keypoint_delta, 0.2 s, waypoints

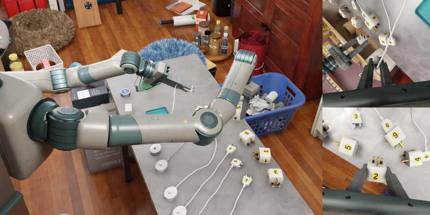R 283 1079 1220, -2 100 3, -71 -3 71, 49. L 80 995 1286, 85 52 5, -48 74 46, 16. Camera 1151, -2 65 76, 100 2 0

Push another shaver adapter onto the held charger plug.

R490482503485502541481492493 L500501500508487493493511508
